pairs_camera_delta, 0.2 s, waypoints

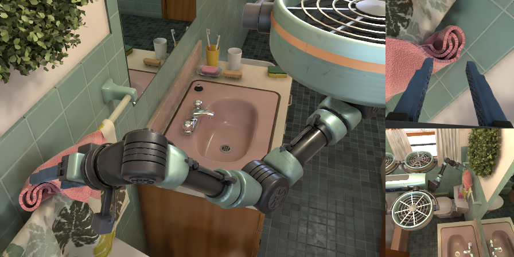R -247 92 623, -76 22 62, -65 -26 -71, 46. Camera 1781, -1 -76 -65

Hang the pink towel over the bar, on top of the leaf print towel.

position x=+13 y=-3 z=-9 rotation rx=-1.6 ry=+0.7 rz=+0.3
